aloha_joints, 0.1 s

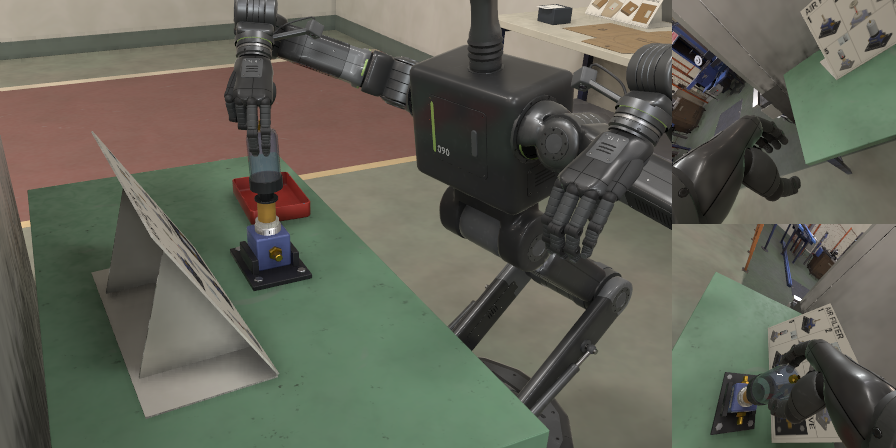R joints 122 38 -84 98 -75 70 -170, 499 -67 243, 0 0 -100, 59 81 0, 48, tips 15 17 124, 24 79 125, 6 80 125, -10 42 56, -22 42 51. L joints 18 80 44 115 89 -108 19, 350 458 242, 0 0 -100, -100 0 0, 52, tips 15 -13 124, 21 -80 125, 4 -80 125, -12 -81 122, -28 -83 109. Torso joints 185. Base. Camera 1032 918 652, -51 -73 -45, -82 57 0
[0.320, 1.404, 0.762, 2.011, 1.550, -1.877, 0.339, 0.54, 0.015, -0.013, 0.124, 0.021, -0.080, 0.125, 0.004, -0.080, 0.125, -0.012, -0.081, 0.122, -0.028, -0.083, 0.109, 2.135, 0.668, -1.470, 1.702, -1.303, 1.226, -2.973, 0.50, 0.015, 0.017, 0.124, 0.024, 0.079, 0.125, 0.006, 0.080, 0.125, -0.010, 0.042, 0.056, -0.022, 0.042, 0.051, 0.185, 0.000, 0.000, 0.000]

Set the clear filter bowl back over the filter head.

[0.320, 1.405, 0.761, 2.011, 1.551, -1.877, 0.340, 0.54, 0.015, -0.013, 0.124, 0.021, -0.080, 0.125, 0.004, -0.080, 0.125, -0.012, -0.080, 0.122, -0.028, -0.083, 0.109, 2.103, 0.690, -1.481, 1.739, -1.332, 1.196, -2.968, 0.34, 0.016, 0.030, 0.122, 0.023, 0.073, 0.124, 0.006, 0.072, 0.124, -0.011, 0.042, 0.056, -0.021, 0.042, 0.051, 0.185, 0.000, 0.000, 0.000]
